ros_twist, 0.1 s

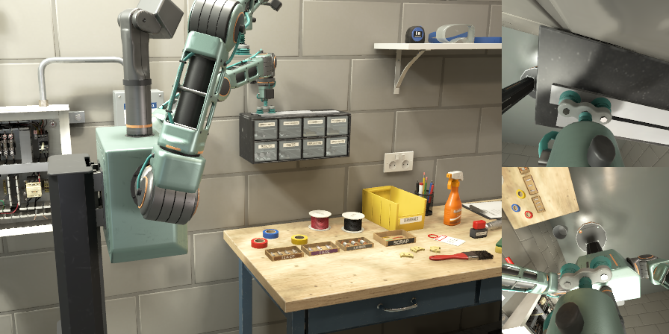R 315 25 1607, 0 0 -100, 0 -100 0, 40. L 598 611 1374, 1 1 -100, 100 0 1, 0. Camera -116 -1303 1641, 32 92 -23, 95 -32 0

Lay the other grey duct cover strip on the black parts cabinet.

right_twist: {linear: {x: 0.000, y: 0.000, z: 0.000}, angular: {x: 0.00, y: 0.00, z: 0.00}}
right_gripper: {position: 0.040}
left_twist: {linear: {x: 0.000, y: 0.000, z: 0.000}, angular: {x: 0.00, y: 0.00, z: 0.00}}
left_gripper: {position: 0.000}
